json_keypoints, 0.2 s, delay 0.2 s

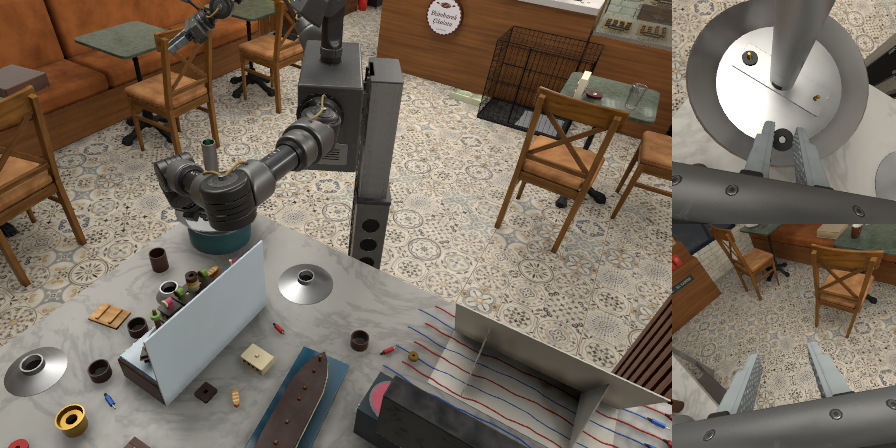R 574 -196 470, 79 20 -58, 25 -97 0, 50. L 388 294 163, -11 -55 -83, -98 19 0, 21. Base. Camera 36 1354 1036, -2 -77 -64, -100 -2 5
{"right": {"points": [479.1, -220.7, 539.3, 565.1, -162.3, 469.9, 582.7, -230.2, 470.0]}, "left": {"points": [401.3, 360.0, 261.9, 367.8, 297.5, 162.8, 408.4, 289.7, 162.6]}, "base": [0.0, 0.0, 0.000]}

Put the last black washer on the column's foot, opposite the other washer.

{"right": {"points": [479.4, -220.7, 539.4, 565.4, -162.3, 470.0, 583.0, -230.3, 470.1]}, "left": {"points": [362.5, 296.5, 250.5, 317.7, 241.7, 151.9, 351.1, 227.3, 151.5]}}
